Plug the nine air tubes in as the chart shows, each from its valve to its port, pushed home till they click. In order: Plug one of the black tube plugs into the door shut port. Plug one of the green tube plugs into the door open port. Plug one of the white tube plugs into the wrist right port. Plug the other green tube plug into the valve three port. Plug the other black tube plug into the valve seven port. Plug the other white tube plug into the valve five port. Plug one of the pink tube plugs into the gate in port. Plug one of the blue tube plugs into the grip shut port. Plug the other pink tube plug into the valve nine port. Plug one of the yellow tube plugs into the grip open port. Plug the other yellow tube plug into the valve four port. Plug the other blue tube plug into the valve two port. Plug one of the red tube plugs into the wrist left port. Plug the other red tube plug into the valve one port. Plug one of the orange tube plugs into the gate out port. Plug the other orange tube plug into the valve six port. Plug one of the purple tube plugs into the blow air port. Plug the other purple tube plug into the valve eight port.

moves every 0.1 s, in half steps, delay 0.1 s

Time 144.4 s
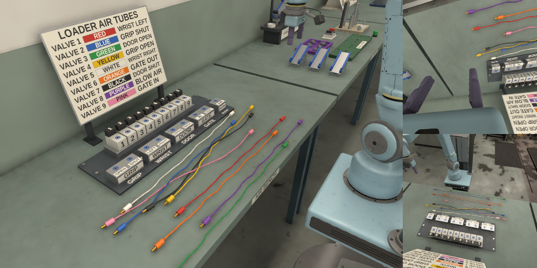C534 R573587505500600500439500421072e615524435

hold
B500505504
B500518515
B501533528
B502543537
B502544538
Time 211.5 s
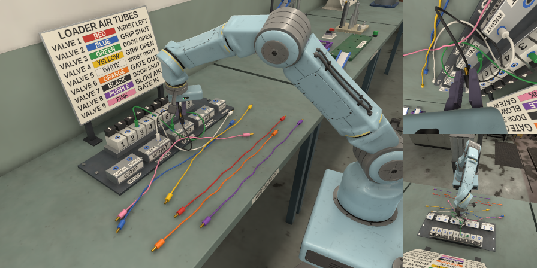C534 R476628461498599515401500490011e539551408

R518502445476526499500
R518502445474528501500
R518502445474528501500
R518504447476526503500
R518506445476526505500
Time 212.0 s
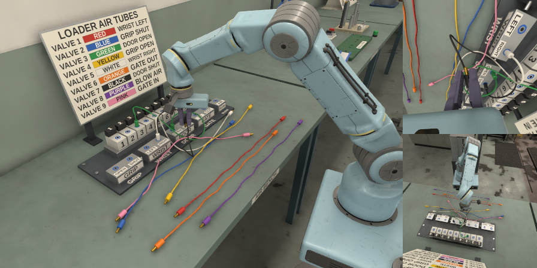C534 R481629445499600492401500516011e543547406

R520506445477526507500
R519510443477528507500
R519510443477528507500
R519514441479526509500
R519520441479526511500
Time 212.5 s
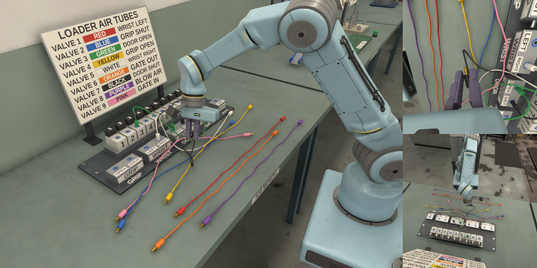C534 R486631430488595472409500541011e550541404

R517530442479528513500
R516542446479526513500
R507562455485520510500
R494578464491514507500
R480570464495506505500
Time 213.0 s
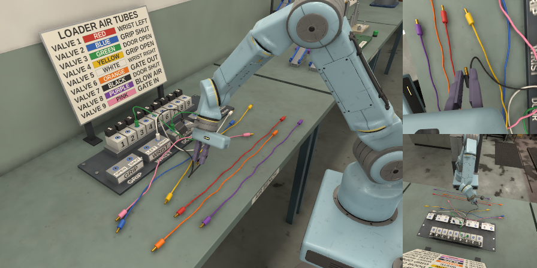C534 R490644415471588462421500561011e553539403

R471552461e458530485
R474532465500500500500
R479518474
R488506487
R495504493500500500510
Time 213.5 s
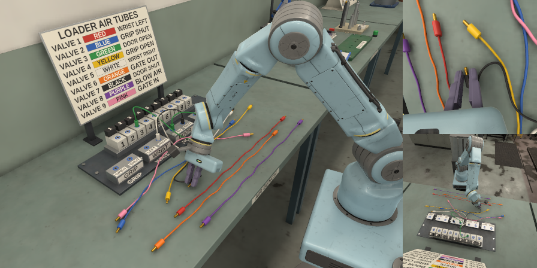C534 R484654407469587461422500562011e544546400

R498502498500500500507
hold
R500500500
R500500500500500500497
R500500500
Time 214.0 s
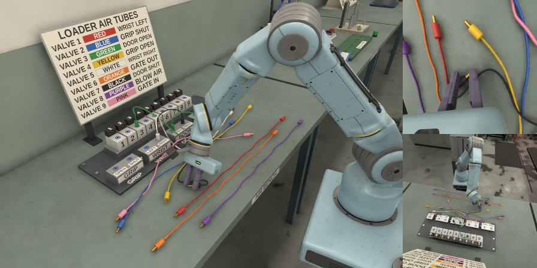C534 R483655406469587461422500562017e543546400

hold
R498500502
R497498504
R499486506
R505474507496500502503
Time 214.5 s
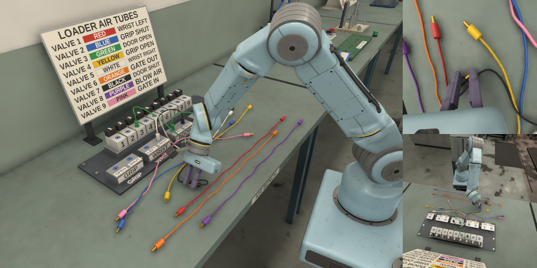C534 R483654407469587461422501562016e543547400

R509470511489500509500
R510474517482500514500
R513478521476500519500
R515482522474500521500
R517486522476500521500
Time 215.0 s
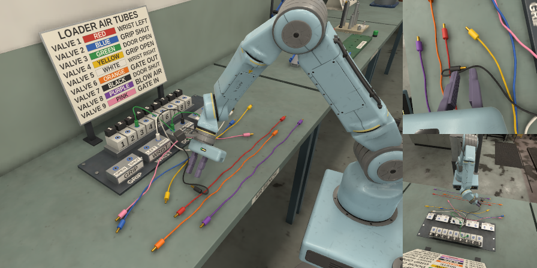C534 R486647411460576449422501562019e548543408

R515490520478500519500
R512496517485500512500
R510500515491500505500
R507502509
hold
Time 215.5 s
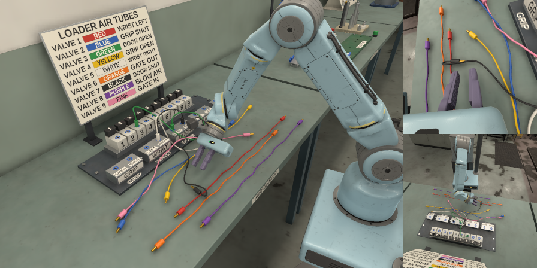C534 R489645416451562438422501563019e549545419

R500502502
hold
R500500500
hold
hold
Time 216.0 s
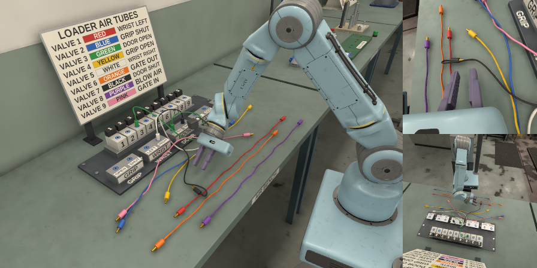C534 R489646416451562438422501562019e549545420

R496502500504494500500
R492504499507488495500
R486508500511480491500
R484508500515474490500
R484510500519472490500
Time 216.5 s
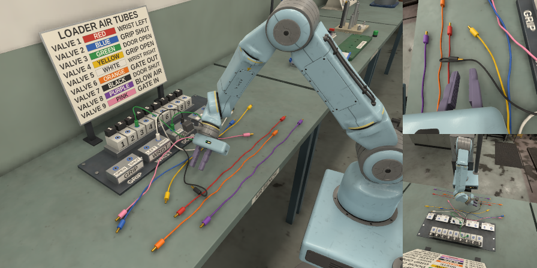C534 R487647416462568437415501553019e547546419

R486508498521472489500
R486508498519470492500
R486510498519470492500
R486510498521472493500
R486508498522472495500
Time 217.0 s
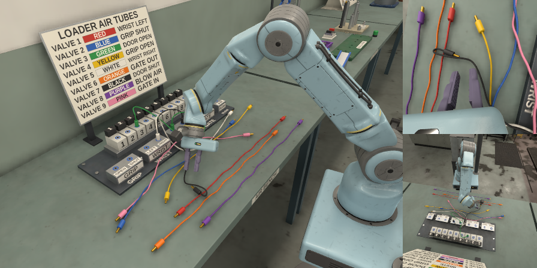C534 R483649416483580443404501530019e541550414

R488510499522472495500
R488512497522472497500
R488514497520472500500
R488516499520472500500
R490518499516480498500
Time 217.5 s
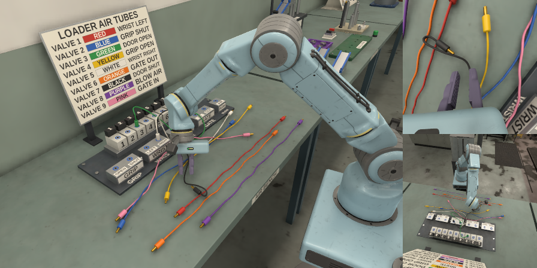C534 R479653415500592460400500500019e537553408

R494520499508490499500
R498518500
R500512500
hold
hold
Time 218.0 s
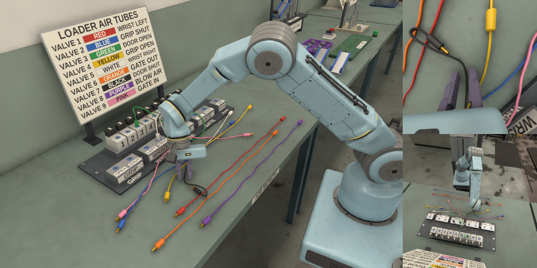C534 R478657415503594465400501492019e533556406

R498500500500500500481
hold
R500500500
hold
hold
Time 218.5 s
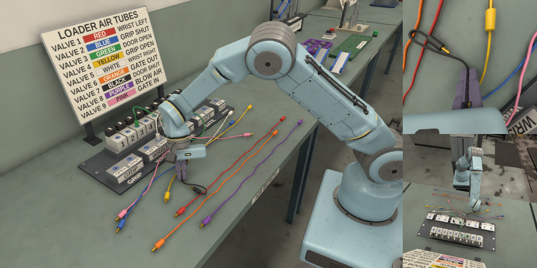C534 R478657415503594465400501492002e533556406

hold
hold
hold
R506496503
R515494510
R524492519500502502500
